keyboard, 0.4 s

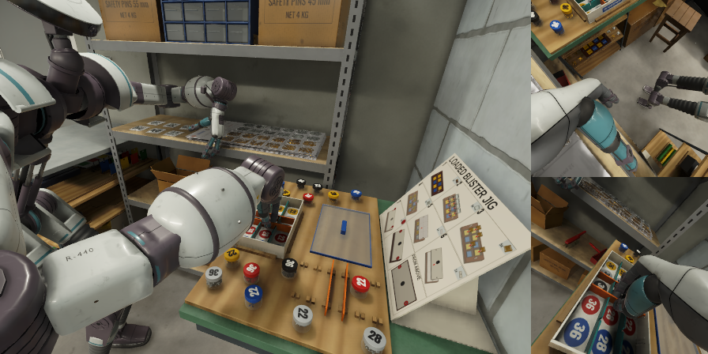R 26 463 641, 4 100 8, 33 -9 94, 0, tips 21 50 153, 33 67 154, 9 68 154. L -280 368 1078, -73 67 13, -52 -67 52, 119, tips 21 14 152, 30 -130 154, 6 -130 154. Base. Camera 1352, 2 44 90, 100 -4 0

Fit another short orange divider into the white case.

R> f5 thumb 0 -2 1 middle 0 1 0
